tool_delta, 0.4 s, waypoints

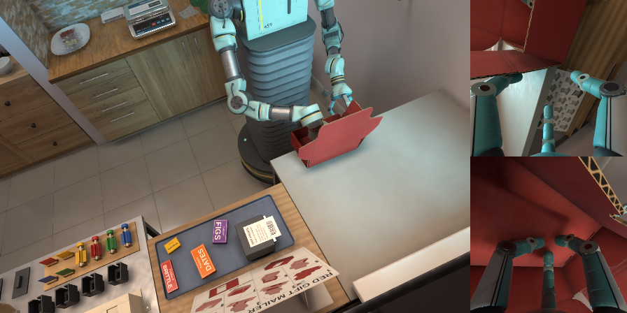R 243 1002 722, 36 92 13, 86 -38 33, 22, tips 0 -16 144, 17 10 147, -18 10 147. L 360 998 856, 13 55 -82, -85 49 19, 84, tips 0 48 147, 45 -29 146, -41 -24 147. Base. Camera 1802, -13 82 56, 99 16 0

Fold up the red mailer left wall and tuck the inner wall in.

R504492514500501500521t500468508i499500500m500500500 L542520490503491460499t500500500i501504501m499499500 B500500500
